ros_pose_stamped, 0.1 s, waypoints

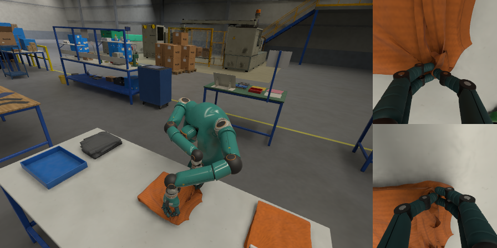R 262 281 52, -3 5 -100, -44 90 5, 0, tips 0 -4 141, 12 8 145, -12 7 144. L 493 372 49, 1 0 -100, -43 90 0, 0, tips 0 5 142, 12 -9 145, -12 -8 145. Base. Camera 804 921 909, -51 -74 -45, -84 55 5
right_pose: {position: {x: 0.2624, y: 0.2811, z: 0.0520}, orientation: {x: 0.224, y: -0.974, z: -0.026, w: 0.007}}
right_gripper: {position: 0.0000}
right_thumb: {thumb_x: 0.0000, thumb_y: -0.0037, thumb_z: 0.1411}
right_index: {index_x: 0.0115, index_y: 0.0080, index_z: 0.1453}
right_middle: {middle_x: -0.0115, middle_y: 0.0074, middle_z: 0.1444}
left_pose: {position: {x: 0.4927, y: 0.3719, z: 0.0488}, orientation: {x: -0.222, y: 0.975, z: 0.002, w: 0.003}}
left_gripper: {position: 0.0000}
left_thumb: {thumb_x: 0.0000, thumb_y: 0.0050, thumb_z: 0.1421}
left_index: {index_x: 0.0115, index_y: -0.0092, index_z: 0.1450}
left_middle: {middle_x: -0.0115, middle_y: -0.0077, middle_z: 0.1446}
base: {forward: 0.0000, left: 0.0000, turn_left: 0.000}

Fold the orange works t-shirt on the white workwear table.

right_pose: {position: {x: 0.2611, y: 0.2818, z: 0.0445}, orientation: {x: 0.224, y: -0.974, z: -0.026, w: 0.004}}
right_thumb: {thumb_x: 0.0000, thumb_y: 0.0162, thumb_z: 0.1289}
right_index: {index_x: 0.0115, index_y: -0.0132, index_z: 0.1342}
right_middle: {middle_x: -0.0115, middle_y: -0.0103, middle_z: 0.1351}
left_pose: {position: {x: 0.4926, y: 0.3720, z: 0.0413}, orientation: {x: -0.226, y: 0.974, z: -0.005, w: 0.005}}
left_gripper: {position: 0.0007}
left_thumb: {thumb_x: 0.0000, thumb_y: -0.0165, thumb_z: 0.1289}
left_index: {index_x: 0.0115, index_y: 0.0109, index_z: 0.1349}
left_middle: {middle_x: -0.0115, middle_y: 0.0104, middle_z: 0.1356}
base: {forward: -0.0002, left: 0.0004, turn_left: 0.000}
